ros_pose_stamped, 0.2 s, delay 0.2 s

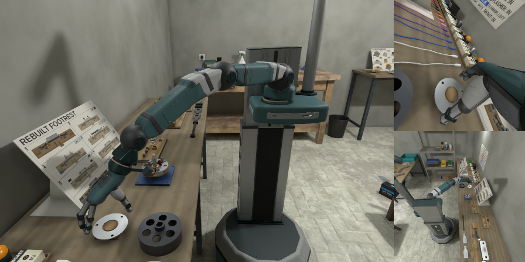R 602 -570 46, 0 0 -100, 67 -74 0, 96, tips 15 -12 123, 21 106 124, 4 106 125. Base. Camera 1069 -269 508, -92 -9 -39, -8 100 -4
pose: {position: {x: 0.6019, y: -0.5697, z: 0.0458}, orientation: {x: 0.932, y: 0.362, z: 0.001, w: 0.001}}
gripper: {position: 0.0960}
thumb: {thumb_x: 0.0151, thumb_y: -0.0122, thumb_z: 0.1227}
index: {index_x: 0.0210, index_y: 0.1060, index_z: 0.1241}
middle: {middle_x: 0.0041, middle_y: 0.1064, middle_z: 0.1251}
base: {forward: 0.0000, left: 0.0000, turn_left: 0.000}

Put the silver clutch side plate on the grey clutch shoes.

pose: {position: {x: 0.6021, y: -0.5709, z: 0.0283}, orientation: {x: 0.932, y: 0.361, z: 0.001, w: 0.001}}
thumb: {thumb_x: 0.0157, thumb_y: -0.0121, thumb_z: 0.1226}
index: {index_x: 0.0210, index_y: 0.1058, index_z: 0.1240}
middle: {middle_x: 0.0041, middle_y: 0.1066, middle_z: 0.1251}
base: {forward: 0.0002, left: 0.0000, turn_left: 0.000}
